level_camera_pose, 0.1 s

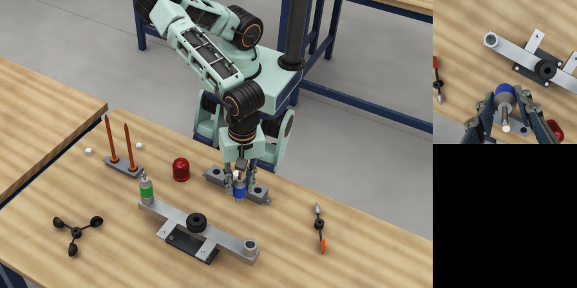R 58 961 819, 0 100 1, -98 0 -21, 34. Base. Camera 1173, 0 71 71, 100 0 0
R515740455500600501402500479034 B500500500

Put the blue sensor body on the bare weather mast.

R516740449500600500402500479026
